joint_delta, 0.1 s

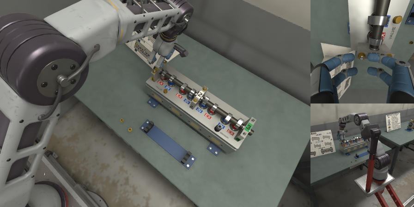R joints 0 44 71 12 66 170, 929 49 1056, -1 19 -98, -100 -9 0, 26, tips 19 -23 131, 18 19 130, -18 19 131, -18 -19 130. Torso joints 470. Base. Camera 559 -248 1639, 32 28 -91, 65 -76 -1

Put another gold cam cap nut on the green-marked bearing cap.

R499500499500500500497t500503499i500500500m500500500r500500500 B500500501
